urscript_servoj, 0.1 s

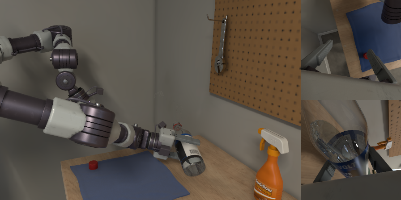R joints 69 9 -108 59 3 -74 -142, 781 -128 86, 89 -39 -24, 10 -34 93, 71. L joints 101 29 -109 130 -70 -32 159, 497 109 133, 49 -13 -86, -46 -88 -13, 103. Torso joints 799. Camera 304 -829 517, 38 88 -28, 92 -40 0
servoj([1.2093, 0.1635, -1.8834, 1.0329, 0.0593, -1.2861, -2.4756]) # right
rq_move(81) # right
servoj([1.7582, 0.5111, -1.9028, 2.2756, -1.2224, -0.5592, 2.7684]) # left
rq_move(2) # left
set_torso([0.799])

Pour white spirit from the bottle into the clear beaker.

servoj([1.2099, 0.2013, -1.8353, 1.0905, 0.0880, -1.2671, -2.4306]) # right
rq_move(91) # right
servoj([1.7584, 0.5106, -1.9030, 2.2767, -1.2230, -0.5599, 2.7701]) # left
